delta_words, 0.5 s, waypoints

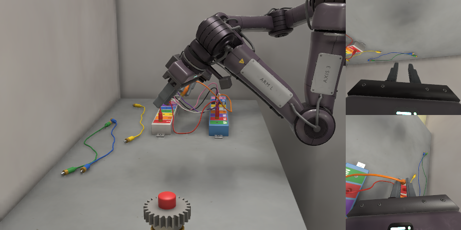R 35 290 1281, -42 70 -58, -76 -62 -20, 13. L -29 239 950, -58 77 28, -44 0 -90, 27. Base. Camera 437, 0 28 96, 100 1 0

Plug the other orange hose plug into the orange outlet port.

R left 56 down 6 away 53 tipnear 20 cw 34 tipright 27 close 13 B500500500
